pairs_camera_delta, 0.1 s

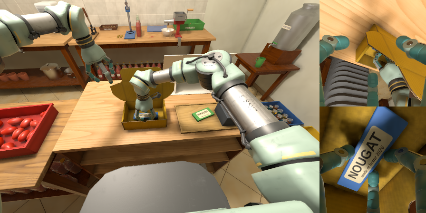R -78 57 676, 0 68 73, 8 73 -68, 42, tips 0 -37 147, 22 13 145, -19 13 145. L -256 -141 579, 17 66 73, 35 -73 58, 75, tips 0 45 146, 39 -23 146, -39 -23 146. Base. Camera 1414, 0 -68 -73

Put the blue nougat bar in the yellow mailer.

R: position x=+0 y=+6 z=+6 rotation rx=+0.1 ry=+0.0 rz=+0.0 grip=-15 thumb thumb_x=+0 thumb_y=+18 thumb_z=-6 index index_x=+1 index_y=-9 index_z=-1 middle middle_x=+1 middle_y=-13 middle_z=-3 | L: position x=+0 y=+0 z=+0 rotation rx=+0.0 ry=-0.1 rz=+0.1 grip=-1 index index_x=+0 index_y=+0 index_z=+0 middle middle_x=+0 middle_y=+0 middle_z=+0 | base forward=+0 left=+0 turn_left=+0.0
